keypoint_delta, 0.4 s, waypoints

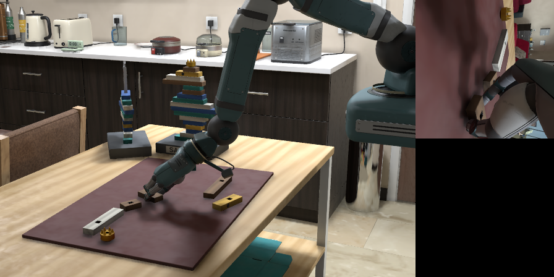R -136 503 1267, -49 75 45, -68 0 -74, 15, tips 15 25 124, 15 66 126, 7 43 70. Base. Camera 526, 0 27 96, 100 1 0

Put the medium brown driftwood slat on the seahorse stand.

R501501500503499504496499496t500498500i500506500m500500501 B500500500
